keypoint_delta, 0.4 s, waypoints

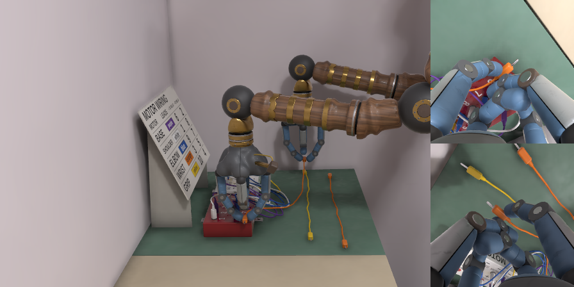R 251 518 1768, 0 100 0, -15 0 -99, 0, tips 0 18 151, 17 0 180, 0 -24 111, -11 0 177. L 42 533 1342, 0 100 0, -12 0 -99, 0, tips 0 -17 152, 13 0 178, 0 24 112, -14 0 178. Base. Camera 600, -2 25 97, 100 6 0

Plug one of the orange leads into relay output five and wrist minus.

R439452521503499504502499495t500503497i496500498m500499501r506500497 L500500500498500496500500505t500496496i492500496m500501500r507501496 B500500500
